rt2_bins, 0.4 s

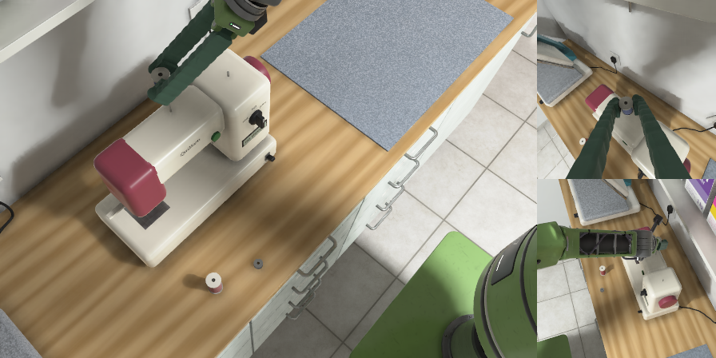R 828 258 373, 43 46 -78, 73 -68 0, 29. Camera 347 529 1055, 29 -34 -90, -73 -68 1

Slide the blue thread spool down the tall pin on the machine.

0 128 128 122 128 128 128 252
